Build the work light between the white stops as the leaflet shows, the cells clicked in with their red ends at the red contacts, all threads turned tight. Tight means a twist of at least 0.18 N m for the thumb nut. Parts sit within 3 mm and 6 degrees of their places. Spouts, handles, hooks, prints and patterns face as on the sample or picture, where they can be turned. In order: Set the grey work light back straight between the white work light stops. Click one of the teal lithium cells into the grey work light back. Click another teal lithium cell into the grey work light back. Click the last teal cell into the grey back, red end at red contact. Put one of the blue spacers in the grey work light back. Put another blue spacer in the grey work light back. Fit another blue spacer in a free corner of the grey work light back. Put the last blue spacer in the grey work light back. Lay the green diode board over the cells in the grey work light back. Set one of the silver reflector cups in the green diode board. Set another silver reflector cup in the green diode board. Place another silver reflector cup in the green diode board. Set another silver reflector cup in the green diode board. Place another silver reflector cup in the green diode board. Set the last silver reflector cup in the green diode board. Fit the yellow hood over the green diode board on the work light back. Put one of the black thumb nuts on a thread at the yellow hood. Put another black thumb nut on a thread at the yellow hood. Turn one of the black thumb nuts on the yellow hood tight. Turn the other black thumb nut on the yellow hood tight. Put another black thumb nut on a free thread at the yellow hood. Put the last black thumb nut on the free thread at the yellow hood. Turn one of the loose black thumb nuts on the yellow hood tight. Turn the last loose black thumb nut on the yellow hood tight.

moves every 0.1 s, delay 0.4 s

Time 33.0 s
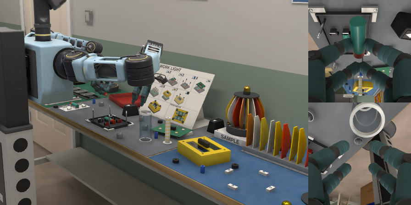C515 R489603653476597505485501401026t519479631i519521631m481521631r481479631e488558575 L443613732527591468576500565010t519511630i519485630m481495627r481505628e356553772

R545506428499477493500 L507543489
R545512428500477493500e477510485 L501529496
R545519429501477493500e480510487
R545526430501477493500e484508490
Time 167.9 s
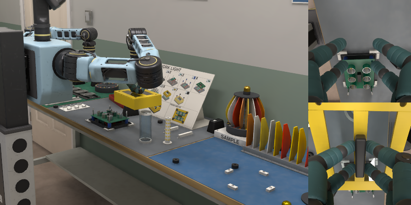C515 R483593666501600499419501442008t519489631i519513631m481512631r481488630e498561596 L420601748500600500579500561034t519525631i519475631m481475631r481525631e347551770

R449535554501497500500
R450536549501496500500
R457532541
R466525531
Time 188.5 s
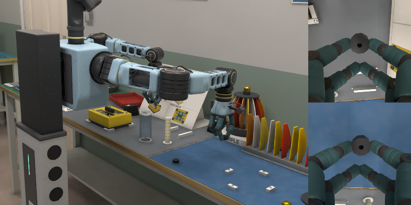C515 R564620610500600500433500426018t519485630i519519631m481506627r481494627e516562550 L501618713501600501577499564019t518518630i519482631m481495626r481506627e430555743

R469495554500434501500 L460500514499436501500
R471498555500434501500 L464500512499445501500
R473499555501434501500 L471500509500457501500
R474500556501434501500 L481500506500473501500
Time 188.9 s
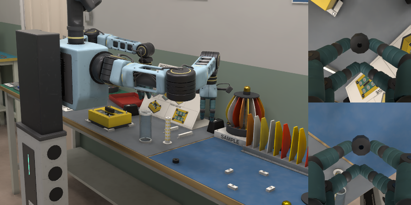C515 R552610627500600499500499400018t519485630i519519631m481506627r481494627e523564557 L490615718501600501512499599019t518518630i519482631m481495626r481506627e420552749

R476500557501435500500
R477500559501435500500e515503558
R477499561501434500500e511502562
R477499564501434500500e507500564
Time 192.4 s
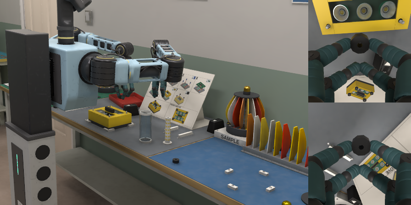C515 R505609707500600500517500599018t519485630i519519631m481506627r481494627e516564632 L463615721500600500440499580019t518518630i519483631m481495626r481506627e396551753

B475519499
B486510500
hold
hold
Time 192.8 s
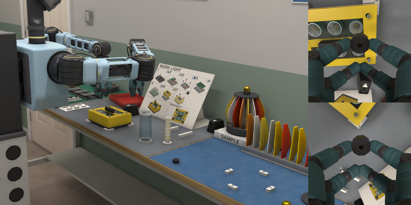C515 R479608705500600500517500599018t519485630i519519631m481506627r481494627e491564630 L438615718500600500440500580019t518518630i519483631m481495626r481506627e372551750

hold
hold
hold
hold
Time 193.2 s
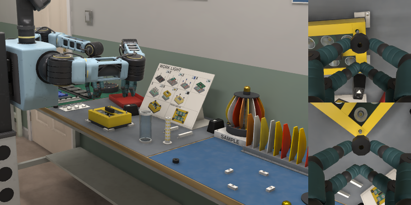C515 R474609704500600500517500598018t519485630i519519631m481506627r481494627e482564629 L432615718500600500440500580019t518518630i519483631m481495626r481506627e363551749

hold
hold
hold
hold
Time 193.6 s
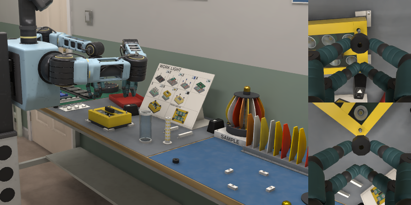C515 R474609704500600500517500599018t519485630i519519631m481506627r481494627e482564629 L432615718500600500440500580019t518518630i519483631m481495626r481506627e363551750

R499499499
hold
hold
R499509498500499500500
R499519498
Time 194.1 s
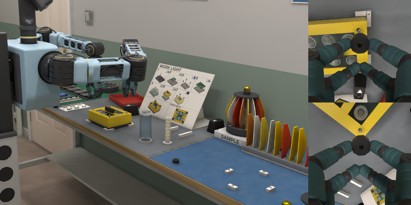C515 R474609704500600500517500599018t519485630i519519631m481506627r481494627e482564629 L432615718500600500441500580019t518518630i519483631m481495626r481506627e363551749

R499526498500498500500
R499525498
R499518498
hold
hold
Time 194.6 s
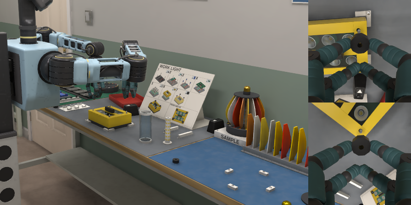C515 R474611704500600500517500599018t519485630i519519631m481506627r481494627e482565629 L432615718500600500441500580019t518518630i519483631m481495626r481506627e363551750

hold
hold
R501501500 L501501499t500486495i500526487
R503504500 L503504498
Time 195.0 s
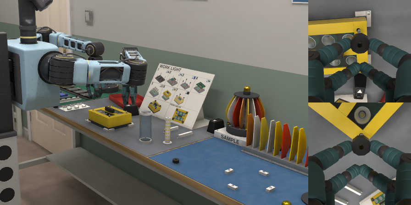C515 R474618704500600500515500599018t519485630i519519631m481506627r481494627e482568628 L432615718500600500441500580019t518518630i519483631m481495626r481506627e363551750

R503510500 L503510498
R502516499 L502516499
R500518499t500514495i500473487 L500520499
R499517499 L500521499
R499513499 L499520499
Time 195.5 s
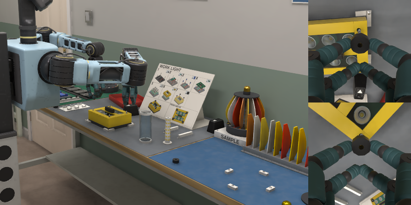C515 R474619704500600500515500599018t519485630i519519631m481506627r481494627e482569628 L433615718500600500441500580019t518518630i519483630m481495626r481506627e364551749

R499510499501500499500 L499517499
R499507499 L499513499
R499505499 L499510499
R500504499 L500507499
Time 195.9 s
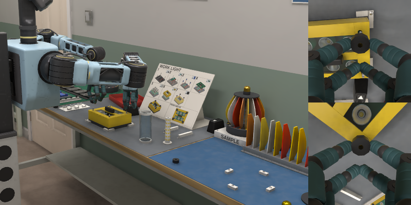C515 R475624704500600500515500599018t519484631i519519631m481506627r481494627e482571628 L433621718500600500440500580019t518518630i519483630m481495626r481506627e365554749

R500503499 L500505499
L500504499
L499503499
L499502499
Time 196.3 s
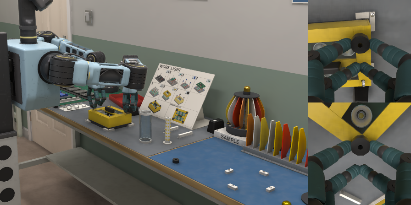C515 R475627704500600500515500599018t519484631i519519631m481506627r481494627e482572628 L433626718500600500441500580019t518518630i519483630m481495626r481506627e365556750

hold
hold
R498500495500524500500i500475488 L501500495500524500500i500524489m500511495r500489495
R496500491500548500500i500476489m500490495r500510495 L502500491500548500500t500486495i500523489m500510495r500490495
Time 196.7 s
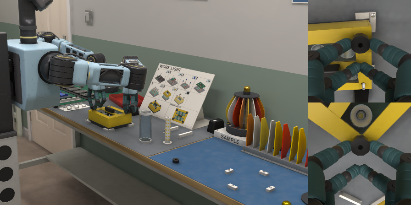C515 R475628704500600500515500599018t519484631i519519631m481506627r481494627e482573628 L433628718500600500441500580019t518518631i519483630m481495626r481506627e366557750

R493500489500567500500t500514495i500477490 L502500488500567500500t500487496i500523490m500509496r500491496
R492500490501574500500t500513495m500491496r500509496 L501500487500574500500i500522490e508498497
R490500492501576500500i500478490 L498500487500576500500m500508496
R488500494501577500500i500478491 L496500487500577500500t500487496i499521491r500492496
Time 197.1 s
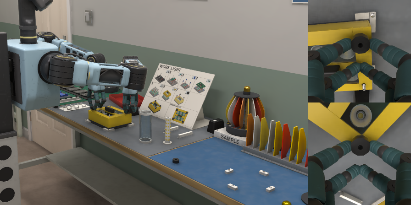C515 R475628704500600500521500598018t519484631i519519631m481506627r481494627e482573628 L433628718500600500445500584019t518518631i519483630m481495627r481506627e366557750

R488500496500578500500 L493500489500577500500
R488500499500578500500 L491500490500577500500
R488500501500578500500 L490500493500577500500
R489500503501578500500e494511507 L489500495500577500500e494499502
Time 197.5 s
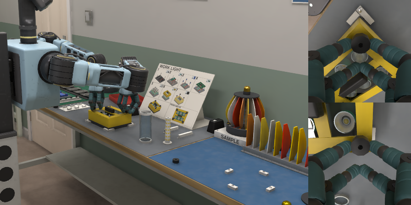C515 R472628701500600500584499555019t519484631i519519631m481506627r481494627e483574625 L434628714500600500520500598019t518519631i519484630m481495627r481507627e368557749

R491500506501577500500 L488500497500577500500e491498503
R492500508501577500500 L488500499500577500500e490498503
R495500509500578500500i500479491m500492496r500508496 L489500502500577500500
R497500510500578500500 L490500504500577501500
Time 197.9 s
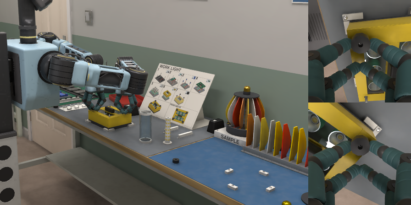C515 R468628701500600500596500471019t519484631i519518631m481506627r481494627e482576625 L431628711500600500588500548019t518519631i519483630m481495627r481507627e367557749

R500500510500578500500 L491500507500577501500
R502500510501578500500 L493500508500577500500
R504500509501578500500 L495500509500577500500e491499502
R507500508501578500500 L498500510500577500500e494497501
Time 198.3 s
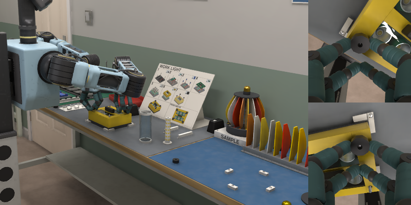C515 R466628703500600500539500408019t519483631i519518631m481506627r481494627e480580628 L427628711501600500593499464019t518518631i519483631m481495627r481507627e364557750

R509500506500577500500 L500500510500577500500
R510500504500577500500 L503500510500577500500
R511500501500577500500 L505500509501577500500
R511500499501578500500 L507500508501577500500
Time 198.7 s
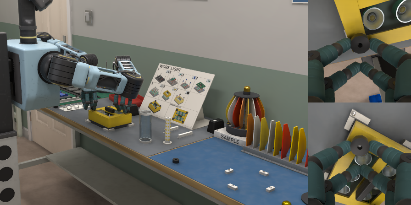C515 R466628707500600500454500411019t518483631i519518631m481506627r481494627e477582632 L425628714500600500533500406019t518518631i519483631m481495627r481507627e360557751

R511500496501578500500e495512500 L509500505501577500500
R510500494501578500500i500480492 L511500503500577500500
R509500492501578500500 L511500501500577500500e512500497
R507500491500573500500 L511500499500574500500e512499497
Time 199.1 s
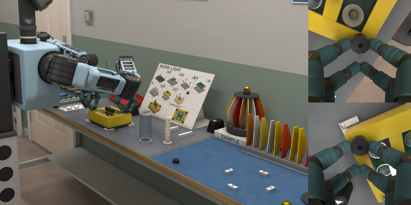C515 R469628710500600500402500478019t518483631i519518631m481506627r481494627e475583634 L425628718500600500449500414019t518518631i519483631m481495627r481507627e359557751

R504500492500553500500 L508500498500554500500
R501500495500530500500
hold
hold
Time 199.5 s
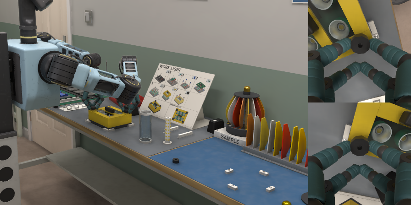C515 R473628709500600500421500561019t518483631i519518631m481506627r481494627e474587633 L429629720500600500401500483019t518518631i519483631m481495627r481507627e361557751

hold
hold
R499499499
hold
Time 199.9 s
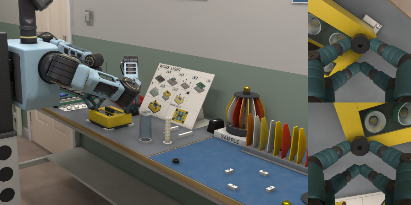C515 R475628707500600500456500590019t518483631i519518631m481506627r481494627e473589632 L431629720500600499404500529019t518518631i519483631m481495627r481507627e363557750

hold
hold
R499499499500500500500
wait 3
R499500499t500510497i500486495m500495497r500505497 Lt500492497i500515494m500504497r500495497
Rt500503499i500496499m500500499r500501499 Lt500498499i500504498m500500499r500500499
Rt500499500i500501500m500503500r500497500 Lt500501500i500499500m500497500r500503500
R498499500501496500500t500497500i500503500m500505500r500495500 L499500499501497500500t500503500i500497500m500496500r500505500
R496496503500477500500t500495500i500505500m500507501r500492501 L495496499501477500500t500505500i500495500m500493501r500507501
R494492505500456500500t500494500i500507500m500512503r500488503 L492492499500455500500t500506500i500494500m500488503r500511503
R492489506500440500500t500496500i500502500m500511503r500489503 L489489498500438500500t500502500i500497500m500487503r500510503
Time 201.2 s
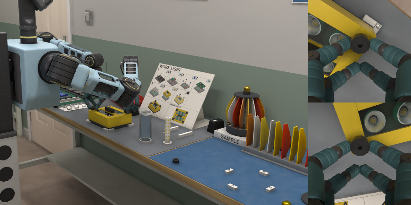C515 R475628707500600500457500590020t518482631i519519631m481507627r481493627e474589632 L431629719500600499404500530021t518519631i519482631m481494627r481508627e363557750

R491489506500433500500t500499500m500509503r500491503 L488489497500430500500m500490503r500508503e490495502
R490492504500430500500m500506501 L489492495500428500500m500494502r500505502e493495501
R489495502500429500500m500503501 L490495493500427500500e494496501
R489498499500428500500 L491498491500426500500e498499500
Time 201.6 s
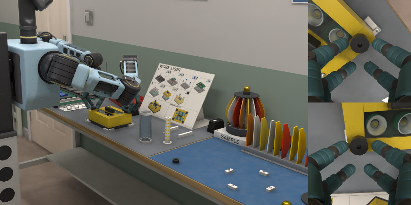C515 R473627708500600500433500574032t518477631i519525631m481516629r481484629e474588633 L429627719500600500400500500032t518525631i519477631m481485628r481516629e362557751

R489499497500428500500r500499500 L493499489500426500500m500499500r500501500e499497500
R489500495500428500500 L495499488500426500500r500501500
R490500493500429500500 L498499488500427500500
R491499491500429500500 L500499487500427500500
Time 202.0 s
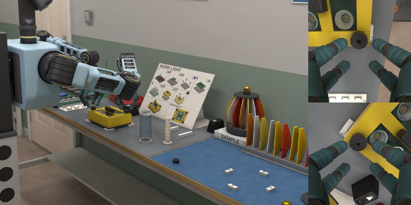C515 R470625710500600500400500505031t518476631i519524631m481523631r481478631e474583634 L426625718500600500431500428032t518524631i519476631m481478631r481522631e359555751

R493500489499429500500 L502500487500427500500
R495499488499428500500 L505500488500426500500
R497499488500428500500 L507500490500426500500e512497497
R500500488500428500500 L509499492500426500500
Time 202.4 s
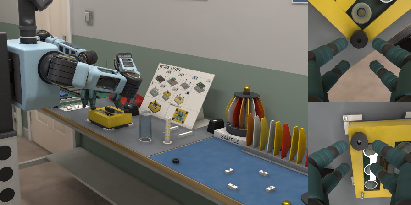C515 R467625708500600500428501431031t518476631i519524631m481523631r481477631e476581633 L425625715500600500507500400032t518524631i519476631m481477631r481523631e359555751

R501500488500429500500 L510499494500427500500
R504499488499429500500e506497491 L511499496500427500500
R505499489499429500500 L511500498500427500500
R508499491499428500500 L511500500500427500500
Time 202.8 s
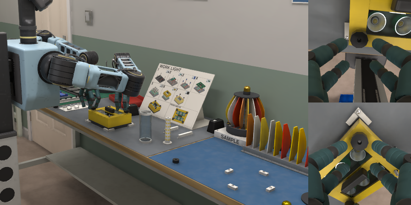C515 R465625705501600500501500400031t518476631i519524631m481523631r481477631e479579631 L426625711500600500578500438032t518524631i519476631m481477631r481523631e362555750

R509500493500428500500 L510500503500426500500e508497497
R510500495500428501500 L509499505500426500500
R511499497500429500500 L508499507500426500500
R511499499500429500500 L506499508500427500500
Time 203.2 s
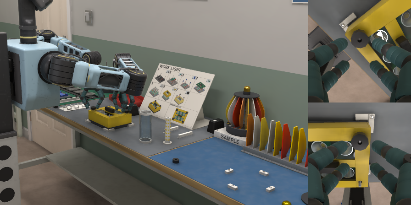C515 R467625702501600500573500431031t518476631i519524631m481523631r481477631e481578627 L430625710500600500599500516032t518524631i519476631m481477631r481523631e366554749

R510500501499429500500 L504500510500427500500
R510503504499428500500 L501503511500427500500
R508505506500428500500 L499506511500426500500e497500501
R507508508500428500500 L496508511500426500500e496499501
